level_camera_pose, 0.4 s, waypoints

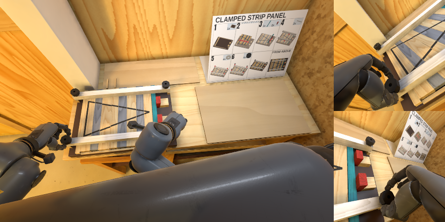R 19 577 214, 1 100 2, 59 -2 81, 18, tips 14 23 123, 26 71 125, 6 44 66, -13 40 58. L -383 581 172, 2 100 1, 10 1 -100, 17, tips 17 -24 123, 26 -72 125, 6 -44 67, -13 -41 59. Base. Head -12 63. Camera 677, 0 89 45, 100 0 0
R505644304501600502559498581018t500500500i500500500m500500500r500500500 L404645293502600501510501400017t500500500i500500500m500500500r500500500 B500500500 E500500

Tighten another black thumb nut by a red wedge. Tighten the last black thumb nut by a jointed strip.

R505644304499600501485499599023t500496500i500504500r500500501 L405645293500600502571501429019t499501500i500499500 E499499
